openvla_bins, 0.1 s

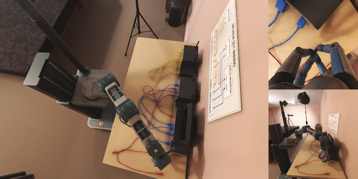R 161 440 900, 10 37 92, -29 90 -33, 2, tips 0 -11 158, 31 0 158, 0 10 157, 8 0 142. Base. Camera 1064, -10 -37 -92

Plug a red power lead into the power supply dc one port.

120 124 128 125 131 122 0 128 128 128 128 128 128 128 128 128 128 128 128 128 128 128
